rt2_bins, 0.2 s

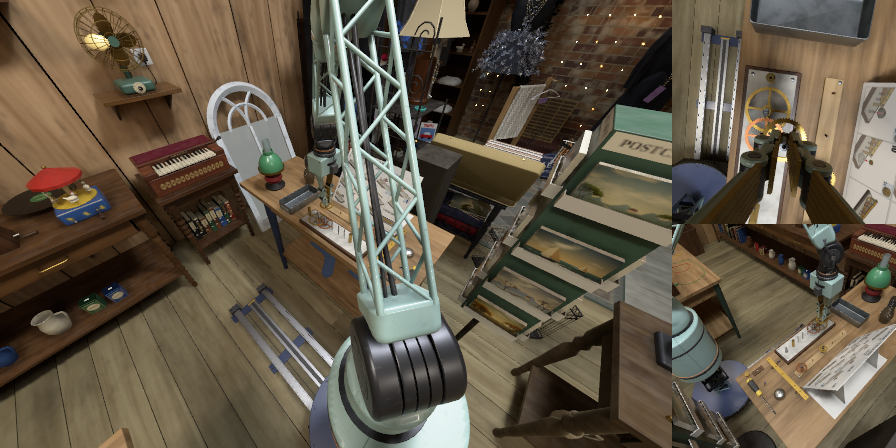R 626 -435 941, 2 -1 -100, -1 -100 1, 11. Base. Camera 35 149 1598, 48 -53 -70, -74 -67 0

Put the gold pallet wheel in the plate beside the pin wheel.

0 99 143 127 128 128 128 255 128 128 128
